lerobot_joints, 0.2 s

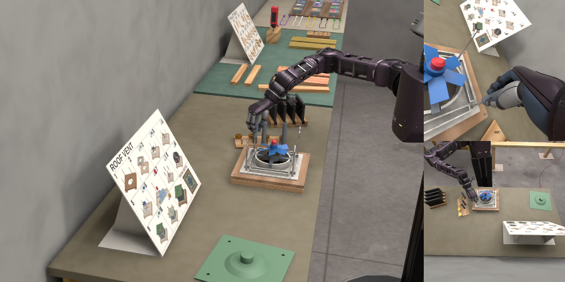R joints 88 51 -94 101 62 -51 37, 575 -161 128, 9 -2 -100, 92 38 7, 8, tips 12 29 106, 19 47 105, 5 52 108, -8 34 56, -18 33 50. Torso joints 672. Base. Camera 798 1691 951, -3 -90 -43, -100 2 2
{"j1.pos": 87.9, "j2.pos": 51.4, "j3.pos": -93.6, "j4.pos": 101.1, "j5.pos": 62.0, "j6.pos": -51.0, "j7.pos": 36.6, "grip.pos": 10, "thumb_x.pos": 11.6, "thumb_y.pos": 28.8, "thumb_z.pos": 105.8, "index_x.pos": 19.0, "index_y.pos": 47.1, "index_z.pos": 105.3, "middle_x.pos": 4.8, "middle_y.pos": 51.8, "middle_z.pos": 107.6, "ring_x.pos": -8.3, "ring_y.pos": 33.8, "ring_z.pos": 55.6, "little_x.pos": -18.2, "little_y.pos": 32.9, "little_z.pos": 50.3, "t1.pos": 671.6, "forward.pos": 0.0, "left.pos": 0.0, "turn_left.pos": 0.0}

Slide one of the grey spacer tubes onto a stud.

{"j1.pos": 87.4, "j2.pos": 51.5, "j3.pos": -93.6, "j4.pos": 101.0, "j5.pos": 61.4, "j6.pos": -50.6, "j7.pos": 36.9, "grip.pos": 0, "thumb_x.pos": 13.4, "thumb_y.pos": 48.9, "thumb_z.pos": 96.9, "index_x.pos": 19.1, "index_y.pos": 43.8, "index_z.pos": 103.7, "middle_x.pos": 4.6, "middle_y.pos": 40.2, "middle_z.pos": 102.6, "ring_x.pos": -8.3, "ring_y.pos": 33.8, "ring_z.pos": 55.7, "little_x.pos": -18.0, "little_y.pos": 32.9, "little_z.pos": 50.4, "t1.pos": 671.5, "forward.pos": 0.0, "left.pos": 0.2, "turn_left.pos": 0.0}
